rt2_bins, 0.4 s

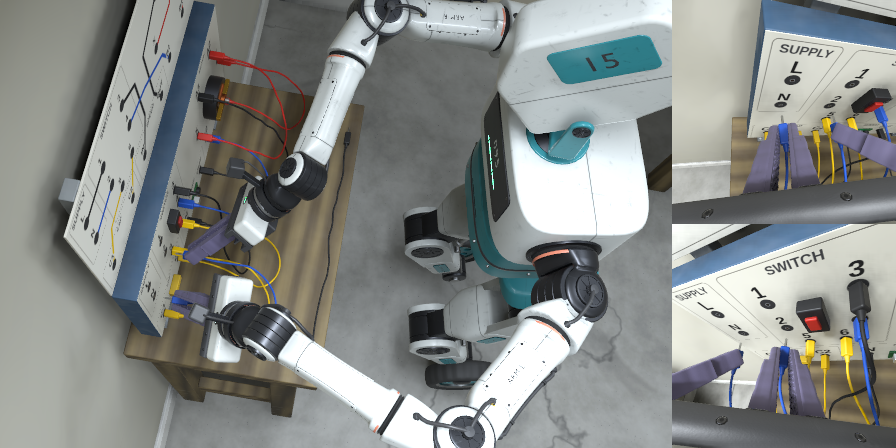R 648 127 216, 70 27 -67, -15 -85 -50, 12. L 665 215 216, 58 -37 -73, -16 -93 34, 12. Camera 503 537 1464, -7 -35 -93, -100 1 7

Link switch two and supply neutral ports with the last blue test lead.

0 131 128 128 129 126 128 255 131 127 128 127 126 128 255
